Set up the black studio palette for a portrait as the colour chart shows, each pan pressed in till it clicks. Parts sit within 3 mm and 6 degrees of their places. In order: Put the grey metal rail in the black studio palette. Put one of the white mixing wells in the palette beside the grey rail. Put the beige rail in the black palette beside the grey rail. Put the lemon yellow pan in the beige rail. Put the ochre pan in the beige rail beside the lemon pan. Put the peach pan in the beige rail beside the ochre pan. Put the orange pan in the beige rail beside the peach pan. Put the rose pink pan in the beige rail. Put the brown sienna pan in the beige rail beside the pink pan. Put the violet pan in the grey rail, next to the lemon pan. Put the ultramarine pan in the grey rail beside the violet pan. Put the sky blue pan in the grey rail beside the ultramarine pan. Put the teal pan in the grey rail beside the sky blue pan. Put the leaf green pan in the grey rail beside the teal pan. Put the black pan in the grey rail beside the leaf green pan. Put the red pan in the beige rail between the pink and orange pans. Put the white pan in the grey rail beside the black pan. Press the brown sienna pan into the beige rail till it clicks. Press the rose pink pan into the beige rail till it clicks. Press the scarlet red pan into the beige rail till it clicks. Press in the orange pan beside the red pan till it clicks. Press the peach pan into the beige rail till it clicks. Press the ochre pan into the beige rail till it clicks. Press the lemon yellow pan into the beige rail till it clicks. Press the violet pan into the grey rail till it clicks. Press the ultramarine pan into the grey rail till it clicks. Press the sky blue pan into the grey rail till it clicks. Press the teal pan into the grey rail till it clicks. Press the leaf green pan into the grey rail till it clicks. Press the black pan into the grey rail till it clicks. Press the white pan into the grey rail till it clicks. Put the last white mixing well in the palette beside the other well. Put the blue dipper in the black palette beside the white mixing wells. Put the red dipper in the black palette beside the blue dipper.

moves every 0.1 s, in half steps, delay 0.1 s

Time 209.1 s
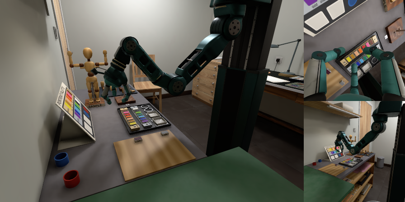C521 R458563428486593534563482575054t500464652i530517653m469518652e524551437

R500558500e504552500
R500552500e504548502
R500544500e500544500
R500540500e498542499
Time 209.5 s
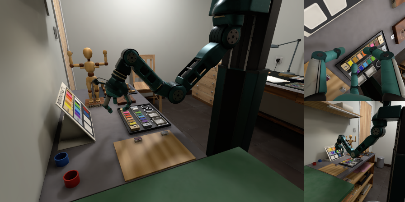C521 R458574428486593534563482575054t500464652i530517653m469518652e525561437

R500542500e498544499
R500540500e498544499
R500530500e494538498
R500514500
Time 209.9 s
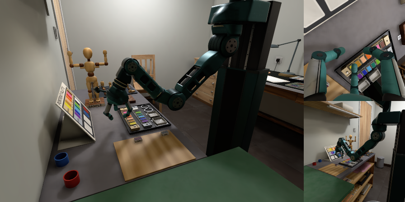C521 R458583428486593534563482575054t500464652i530517653m469518652e524570437

hold
hold
hold
hold
